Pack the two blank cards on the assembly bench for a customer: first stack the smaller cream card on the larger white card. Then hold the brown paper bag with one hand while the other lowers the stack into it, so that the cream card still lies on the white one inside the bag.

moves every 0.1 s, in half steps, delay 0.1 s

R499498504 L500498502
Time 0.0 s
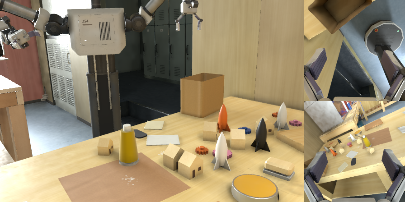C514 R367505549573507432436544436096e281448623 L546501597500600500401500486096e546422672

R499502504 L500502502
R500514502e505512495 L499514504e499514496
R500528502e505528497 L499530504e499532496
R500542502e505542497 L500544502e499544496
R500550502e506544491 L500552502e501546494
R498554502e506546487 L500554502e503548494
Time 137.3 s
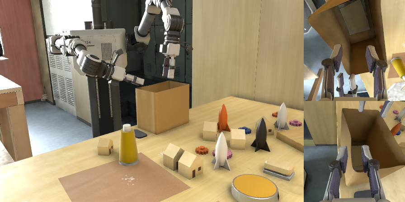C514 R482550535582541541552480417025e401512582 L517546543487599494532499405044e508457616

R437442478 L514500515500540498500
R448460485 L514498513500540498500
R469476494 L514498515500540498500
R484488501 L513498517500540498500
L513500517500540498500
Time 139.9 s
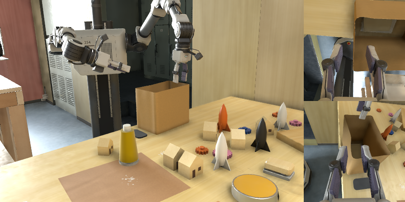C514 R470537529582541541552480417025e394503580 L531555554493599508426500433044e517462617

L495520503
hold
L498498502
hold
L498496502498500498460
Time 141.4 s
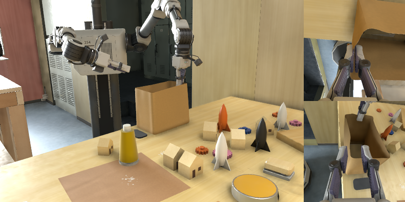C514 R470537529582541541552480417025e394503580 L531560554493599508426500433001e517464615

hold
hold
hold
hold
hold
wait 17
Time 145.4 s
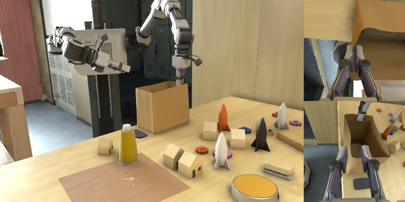C514 R470537529582541541552480417025e394503580 L531560554493599508426500433001e517464615

L534488535
L544492540
L549496545
L552496548
L550498548
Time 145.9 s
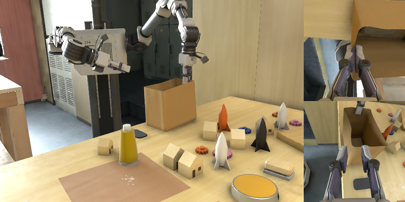C514 R470537529582541541552480417025e394503580 L540559562493599507426499433001e526462623

L551498546
L551498546
L552496548
L552496548
L550496548
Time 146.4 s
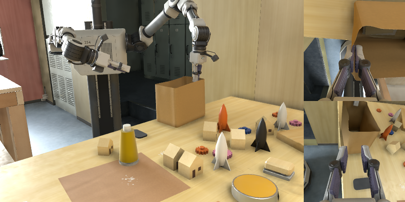C514 R470537529582541541552480417025e394503580 L552559572493599507425499433001e540463636

L550498548
L552496548
L552496548
L552496548
L553496546
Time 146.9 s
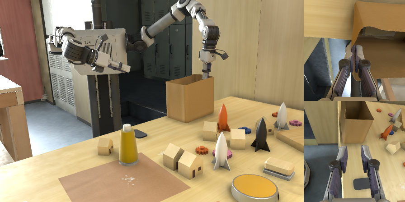C514 R470537529582541541552480417025e394503580 L568559586493599507426499433001e552468650

L551496546
L549498545
L545498543
L534502535
L522506524
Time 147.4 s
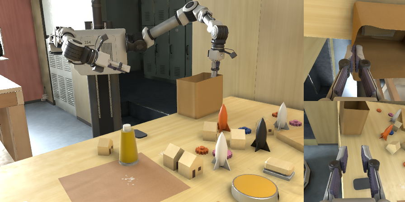C514 R470537529582541541552480417025e394503579 L581559596493599507425499433001e561475663

L510504512
hold
hold
hold
hold
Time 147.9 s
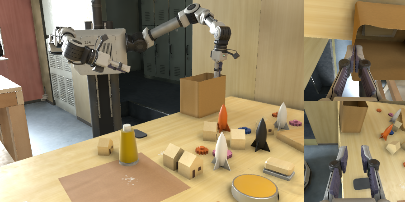C514 R470537529582541541552480417025e394504579 L584560599493599508425500433001e562478665

L497498504
hold
L497496506
hold
hold
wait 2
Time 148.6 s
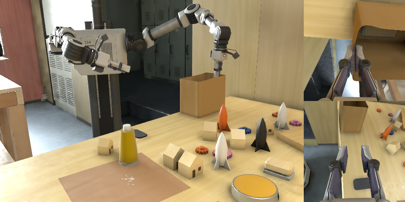C514 R470537529582541541552480417025e394503579 L584560600493599508425500433001e563478666

hold
hold
hold
hold
hold
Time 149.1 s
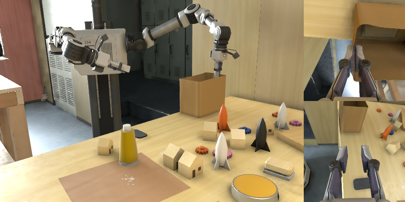C514 R470537529582541541552480417025e394503579 L584560599493599508426500433001e563478666

hold
hold
hold
hold
hold
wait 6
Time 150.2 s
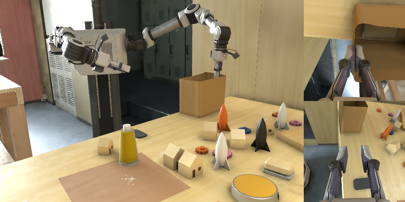C514 R470537529582541541552480417025e394503579 L584560599493599508425500433001e563478666

hold
hold
hold
hold
hold
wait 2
